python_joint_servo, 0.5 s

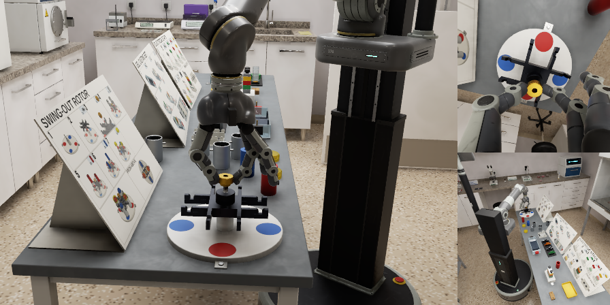R joints 8 69 27 54 -49 74 -143, 789 55 132, 0 0 -100, -75 66 0, 24, tips 0 -23 175, 30 94 176, 0 24 178, -30 94 176. Torso joints 915. Base. Camera 1546 628 519, -75 -56 -34, -60 80 2
arm.servo_j([0.136, 1.201, 0.475, 0.938, -0.857, 1.291, -2.492])
arm.gripper.move(0.024)
arm.move_thumb(0.000, -0.023, 0.175)
arm.move_index(0.030, 0.094, 0.176)
arm.move_middle(0.000, 0.024, 0.178)
arm.move_ring(-0.030, 0.094, 0.176)
torso.move(0.915)
base.move(0.000, 0.000, 0.000)

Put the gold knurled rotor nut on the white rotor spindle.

arm.servo_j([0.134, 1.217, 0.473, 0.933, -0.856, 1.275, -2.484])
arm.gripper.move(0.009)
arm.move_thumb(0.000, 0.006, 0.161)
arm.move_middle(0.000, -0.024, 0.151)
